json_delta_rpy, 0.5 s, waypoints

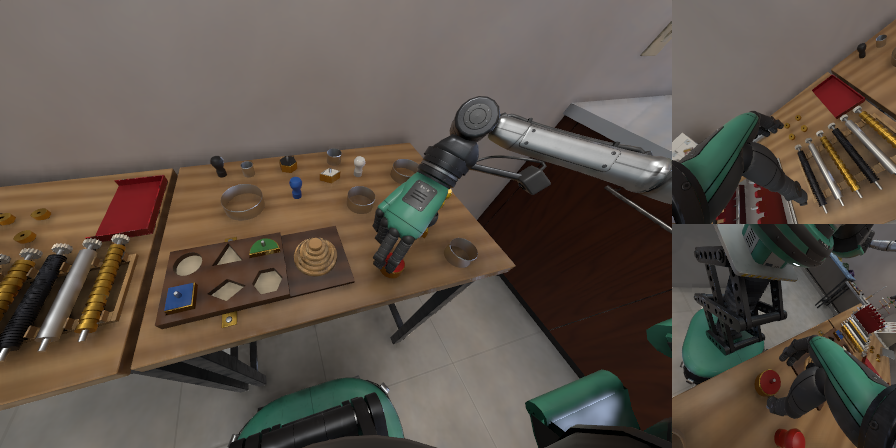R 344 -206 61, 0 1 -100, -50 86 1, 59, tips 15 10 124, 24 84 125, 6 84 125, -10 40 66, -22 39 60. L 417 473 228, 0 0 -100, -100 0 0, 96, tips 15 12 123, 21 -106 124, 4 -106 125, -13 -107 122, -28 -104 102. Base. Camera 171 -23 396, 60 -21 -77, -26 -96 6

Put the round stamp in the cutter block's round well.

{"right": {"position": {"x": 0.0, "y": 0.0, "z": -38.0}, "rotation": {"roll": 0.4, "pitch": -0.2, "yaw": -0.1}, "grip": 0.49, "thumb": {"thumb_x": 0.0, "thumb_y": 7.9, "thumb_z": 0.0}, "index": {"index_x": 0.0, "index_y": -5.9, "index_z": -0.4}, "middle": {"middle_x": 0.0, "middle_y": -5.9, "middle_z": -0.4}, "ring": {"ring_x": -0.1, "ring_y": 0.5, "ring_z": -1.1}, "little": {"little_x": 0.2, "little_y": 0.0, "little_z": 0.0}}, "left": {"position": {"x": -0.4, "y": -0.5, "z": 0.2}, "rotation": {"roll": 0.2, "pitch": 0.2, "yaw": 0.0}}, "base": {"forward": -0.2, "left": -0.4, "turn_left": 0.0}}
